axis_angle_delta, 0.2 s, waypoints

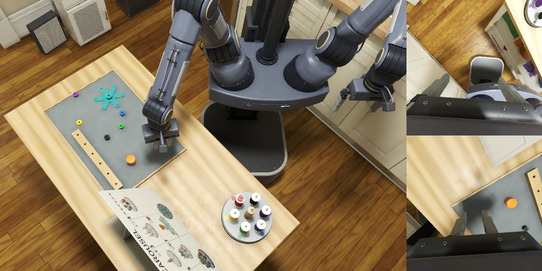R 365 -399 114, 0 0 -100, 25 -97 0, 34. L 319 205 294, 0 0 -100, 0 -100 0, 110. Base. Camera 874 -314 1185, -45 5 -89, 1 100 5

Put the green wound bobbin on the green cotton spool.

right position: -3.1 -4.4 -1.3; rotation: 0.01 0.01 -1.00 4.8
left position: 0.0 0.0 0.0; rotation: 0.99 -0.11 0.09 0.1
base: 0.0 0.0 0.0
